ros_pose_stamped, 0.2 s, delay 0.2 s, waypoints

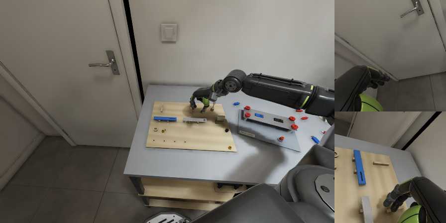R 468 -357 112, -1 2 -100, 92 39 0, 30, tips 15 24 125, 24 69 126, 6 69 126, -10 40 66, -21 39 59. L 374 267 378, 0 0 -100, -100 0 0, 96, tips 15 12 123, 21 -106 124, 4 -106 125, -13 -107 122, -28 -104 102. Base. Head -23 46. Camera 93 -35 574, 64 -27 -72, -39 -92 0
right_pose: {position: {x: 0.4678, y: -0.3571, z: 0.1118}, orientation: {x: -0.553, y: -0.833, z: -0.005, w: 0.009}}
right_gripper: {position: 0.0298}
right_thumb: {thumb_x: 0.0150, thumb_y: 0.0244, thumb_z: 0.1245}
right_index: {index_x: 0.0241, index_y: 0.0693, index_z: 0.1258}
right_middle: {middle_x: 0.0059, middle_y: 0.0692, middle_z: 0.1258}
right_ring: {ring_x: -0.0100, ring_y: 0.0402, ring_z: 0.0658}
right_little: {little_x: -0.0212, little_y: 0.0395, little_z: 0.0592}
left_pose: {position: {x: 0.3744, y: 0.2671, z: 0.3780}, orientation: {x: -0.707, y: 0.707, z: 0.001, w: 0.003}}
left_gripper: {position: 0.0960}
left_thumb: {thumb_x: 0.0150, thumb_y: 0.0120, thumb_z: 0.1231}
left_index: {index_x: 0.0211, index_y: -0.1056, index_z: 0.1242}
left_middle: {middle_x: 0.0040, middle_y: -0.1062, middle_z: 0.1253}
left_ring: {ring_x: -0.0125, ring_y: -0.1069, ring_z: 0.1215}
left_little: {little_x: -0.0281, little_y: -0.1044, little_z: 0.1022}
base: {forward: 0.0000, left: 0.0000, turn_left: 0.000}
head: {pan: -0.400, tilt: 0.798}

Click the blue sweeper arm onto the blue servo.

right_pose: {position: {x: 0.4709, y: -0.3516, z: 0.1126}, orientation: {x: -0.551, y: -0.835, z: -0.006, w: 0.007}}
right_gripper: {position: 0.0288}
right_thumb: {thumb_x: 0.0152, thumb_y: 0.0242, thumb_z: 0.1245}
right_index: {index_x: 0.0240, index_y: 0.0675, index_z: 0.1258}
right_ring: {ring_x: -0.0100, ring_y: 0.0401, ring_z: 0.0653}
right_little: {little_x: -0.0218, little_y: 0.0395, little_z: 0.0585}
left_pose: {position: {x: 0.3781, y: 0.2735, z: 0.3751}, orientation: {x: -0.708, y: 0.706, z: 0.000, w: -0.001}}
